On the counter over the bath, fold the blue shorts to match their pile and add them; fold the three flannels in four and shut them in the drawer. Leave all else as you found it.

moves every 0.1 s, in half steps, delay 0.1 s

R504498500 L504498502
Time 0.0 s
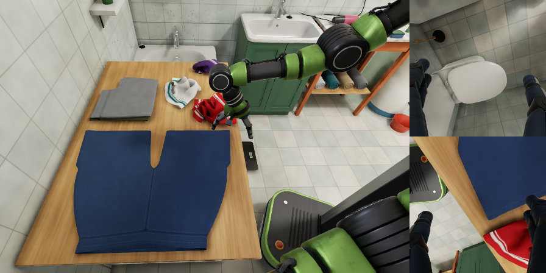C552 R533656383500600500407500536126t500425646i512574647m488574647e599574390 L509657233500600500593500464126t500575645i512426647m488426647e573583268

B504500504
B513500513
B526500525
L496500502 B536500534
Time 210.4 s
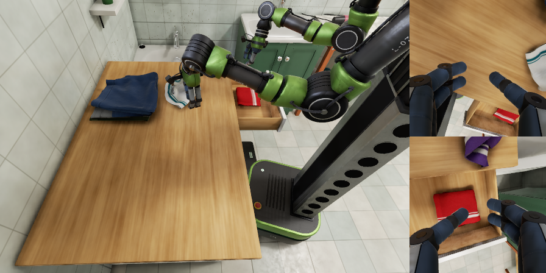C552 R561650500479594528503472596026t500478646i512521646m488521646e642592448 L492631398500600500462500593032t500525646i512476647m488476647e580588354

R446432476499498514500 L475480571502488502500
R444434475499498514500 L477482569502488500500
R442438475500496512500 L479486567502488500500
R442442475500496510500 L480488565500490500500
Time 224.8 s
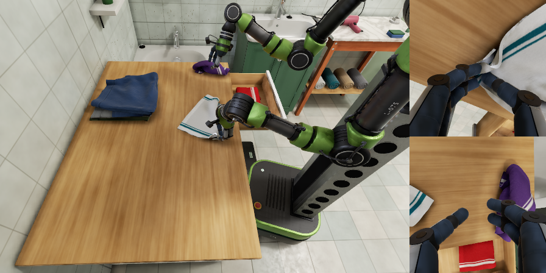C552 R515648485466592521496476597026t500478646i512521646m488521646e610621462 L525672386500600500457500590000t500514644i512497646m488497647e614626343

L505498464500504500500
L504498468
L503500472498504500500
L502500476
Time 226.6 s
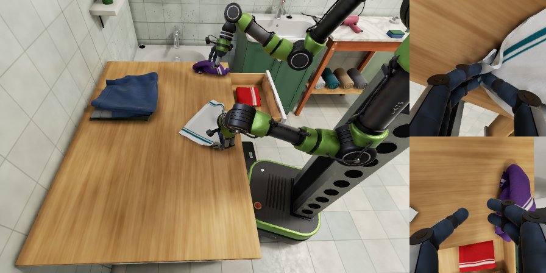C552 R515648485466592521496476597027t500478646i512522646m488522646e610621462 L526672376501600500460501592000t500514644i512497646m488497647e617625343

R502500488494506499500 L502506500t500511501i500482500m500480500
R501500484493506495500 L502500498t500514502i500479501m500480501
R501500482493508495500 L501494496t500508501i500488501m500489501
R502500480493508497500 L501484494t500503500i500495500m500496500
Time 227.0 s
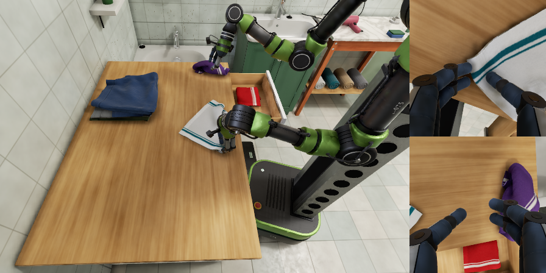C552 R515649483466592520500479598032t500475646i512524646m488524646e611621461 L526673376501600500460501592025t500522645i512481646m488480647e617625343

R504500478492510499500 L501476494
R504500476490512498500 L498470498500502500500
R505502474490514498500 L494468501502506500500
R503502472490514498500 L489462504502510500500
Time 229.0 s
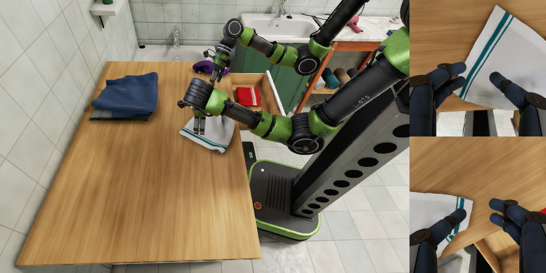C552 R518656457487599504542502591032t500475646i512524646m488524646e615623455 L501658388500600500516500599033t500525645i512476646m488476647e580622351

R507518473496514491500 L459502523500528500500
R509518475496512491500 L461508521500526500500
R506518477496512491500 L466512520500526500500
R506516479495510493500 L468516518500524500500
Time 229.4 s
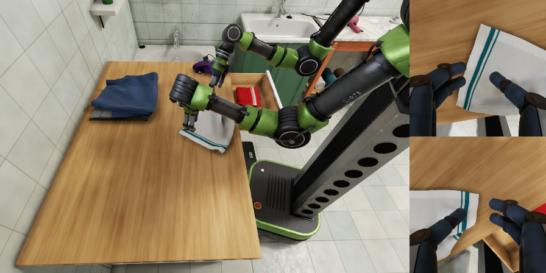C552 R519659452493600502550502586032t500475646i512524646m488524646e615623454 L493658392500600500532500595033t500525645i512476646m488476647e570618355

R506514481497510493500 L470516517502522500500
R505512485499508494500 L475516516502518502500
R505510487499508494500 L479516512500516502500
R504508489499506496500 L484512511500512502500
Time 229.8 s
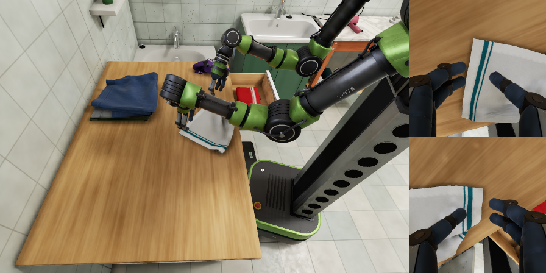C552 R519662448497600500556501583032t500475646i512524646m488524646e615623454 L488661395500600501544499590033t500525645i512476646m488476647e563614357

R504506491 L486510508500510500500
L491506504
L498502502500504500500
hold
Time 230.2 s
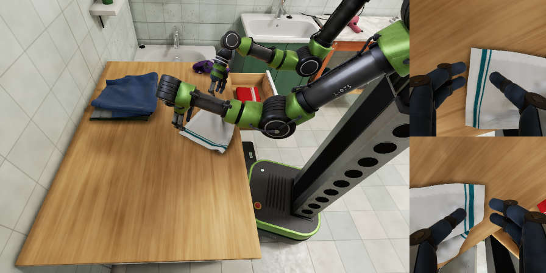C552 R520664447499600500558500582032t500475646i512524646m488524646e615623453 L485664397500600500550500587033t500525645i512476646m488476647e559612358

hold
R502502500500502500500 L502502500
R502508500 L502508498
R502516500 L502516498
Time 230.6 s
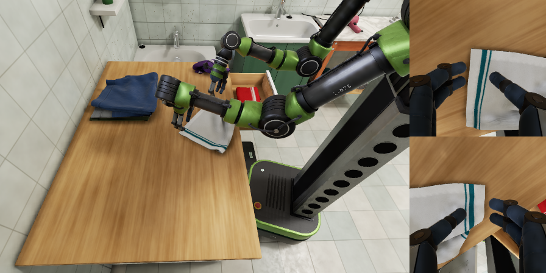C552 R520664447499600500558501581032t500475646i512524646m488524646e615623453 L485664397500600500551500586033t500525645i512476646m488476647e559612359

R500522500500502500500 L504520499
R500526500 L504526499
R500528500500504500500 L507528497
R500532502 L507532497
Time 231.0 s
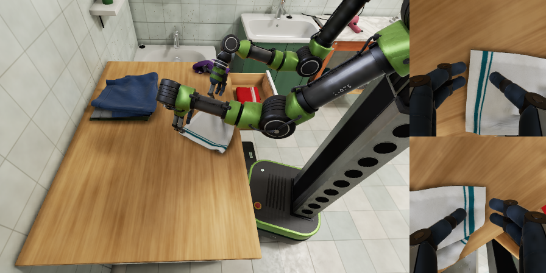C552 R519668447500600500559500581032t500475646i512524646m488524646e616623453 L485668397500600500551500586033t500525645i512476646m488476647e559612358

R500532502 L507532497
R498530502500502500500 L504530499
R500526500 L504526499
R500520500500502500500 L502520498
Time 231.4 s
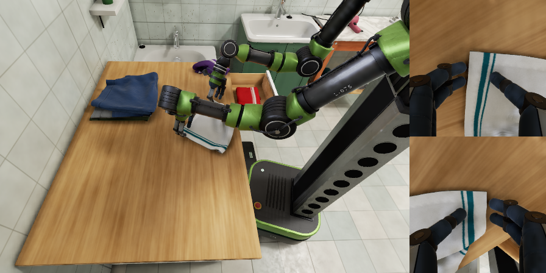C552 R519673447500600500560500580032t500475646i512524646m488524646e616623453 L485673397500600500551500586033t500525645i512476646m488476647e560612358

R500514500500502500500 L504514499
R500508500
hold
L502500500
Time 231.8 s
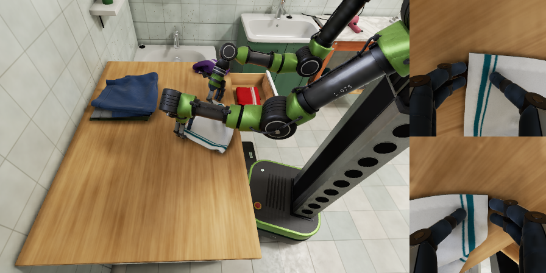C552 R519676447500600500561500579032t500475646i512524646m488524646e616623453 L486676396500600500551500586033t500525645i512476646m488476647e560613358

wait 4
R502500500 L502500498
R502502500 L502502498
R502504500 L502504498
R502504500 L502504500
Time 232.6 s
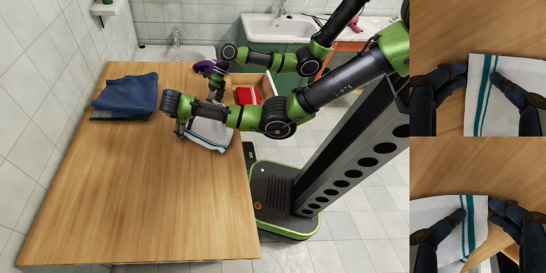C552 R519676447500600500561500579032t500475646i512524646m488524646e616623453 L486676396500600500551500586033t500525645i512476646m488476647e560613358

R502504500 L502504500
L502504500
L502506500
R502502500
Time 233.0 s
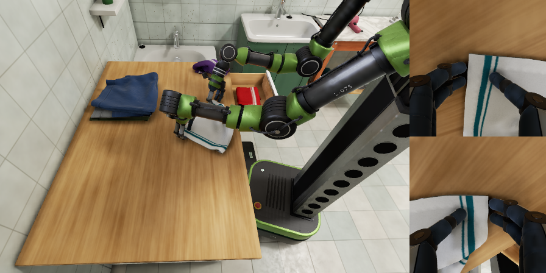C552 R519677447500600500561500579032t500475646i512524646m488524646e616623453 L486677396500600500551500586032t500525645i512476646m488476647e560612358

Lt500500501
L502502498
R502504500
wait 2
Rt500501500i500499500 Lt500499500m500501500
R502502500t500505500i500495500m500496500 Lt500495500i500504500m500505500
L502502500
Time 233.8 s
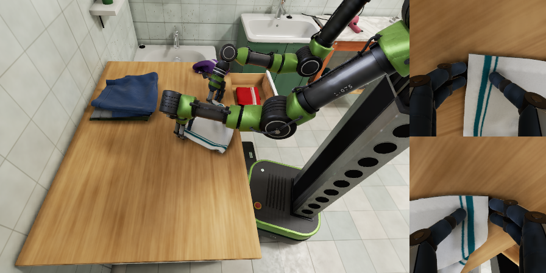C552 R519677447500600499561501579032t500475645i512524646m488524646e616623453 L486677396500600501551499586032t500525646i512476646m488476647e560612358

Rt500505500i500495500m500496500 Lt500495500i500504500m500505500
Rt500505500i500495500m500496500 Lt500495500i500504500m500505500
Rt500505500i500495500m500496500 Lt500495500i500504500m500505500
Rt500505500i500495500m500496500 Lt500497500i500504500m500505500
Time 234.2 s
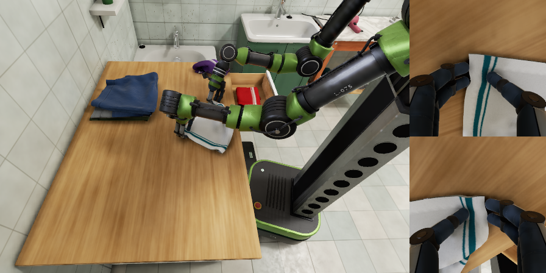C552 R519677447500600499561501579023t500479646i512518647m488520646e616623453 L486677397500600501551499586023t500521646i512480646m488482647e560612358

R504502501t500500499i500495500m500496500 L502500498t500500499i500504500m500505500
R504502501i500495500m500496500 Li500504500m500505500
Ri500495500m500495500 L502502498i500504500m500505500
Ri500495500m500495500 Li500504500m500506500
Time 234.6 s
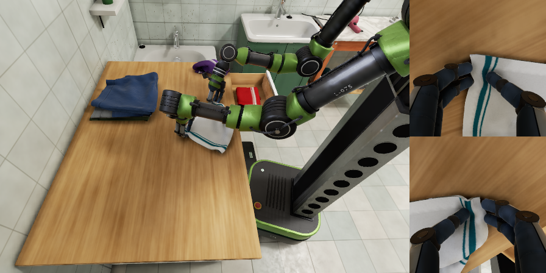C552 R519677447500600499561501579017t500480645i512513647m488515646e616623453 L486677397500600501551499586018t500521645i512485646m488487647e560612358

Rt500499501i500495500m500495500 Lt500501500i500505500m500506499
Ri500494500m500495500 Lm500506499
Ri500494499m500495500 Li500505500m500506499
Ri500494499m500495500 L502502498t500501501i500505500m500505500
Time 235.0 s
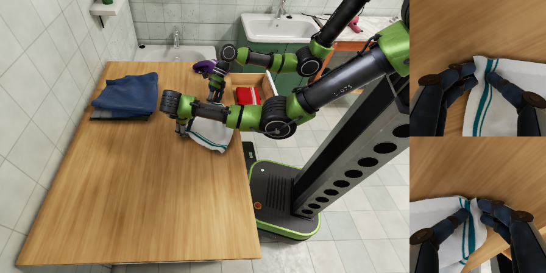C552 R519677447500600499561500579013t500479645i512508647m488510647e616623453 L486677397500600501551500586014t500521645i512489647m488493647e560612358

Ri500494500m500495500 Li500505500m500505500
Rm500495500 Li500505500m500505500
Rm500495500 Li500505500
Rt500507498i500495497m500496498 Li500505500
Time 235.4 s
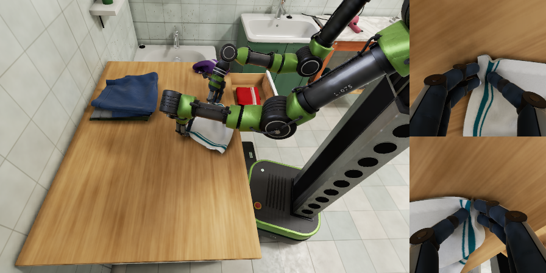C552 R519677447500600499561500579008t500479646i512502647m488505647e616623453 L486677396500600501551500586009t500522646i512494647m488497647e560612358

Rt500516494i500489493m500490494 Lt500493498i500504498m500505497
Rt500524489i500483490m500485491 Lt500484494i500510494m500512494
Rt500522490m500486492 Lt500476490i500515491m500517490
R502500500 Lt500479490m500515491
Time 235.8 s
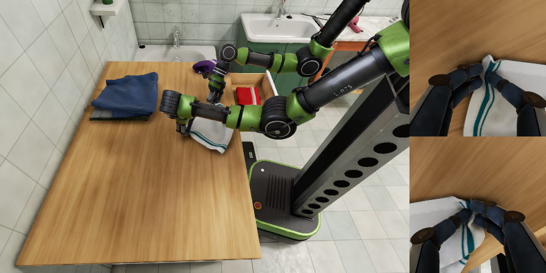C552 R519677447500600499561500579000t500483644i512498645m488500645e616623453 L486677396500600501551499586000t500518644i512500645m488502645e560612358

Lt500485493i500510495m500512493
hold
R502502500
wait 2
R502500500
R502498500 L500496500t500489496i500504497m500507496
R502494500 L500492500t500500501i500490502m500491501
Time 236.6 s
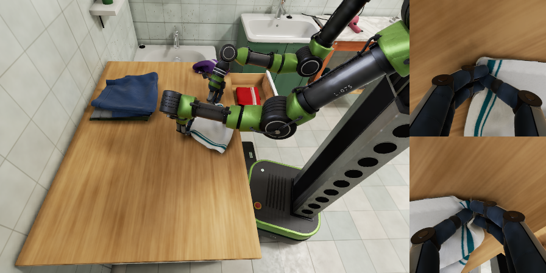C552 R519677447500600499561500579000t500483644i512498645m488500644e616623453 L486677396500600500551500586000t500511641i512506643m488505643e560612358

R500488498 L502486500t500511503i500476504m500478503
R499486496 L502484500t500515504m500473503
R496486491 L502482500t500514503i500479502m500476502
R494488489 L502482500t500507501m500487501
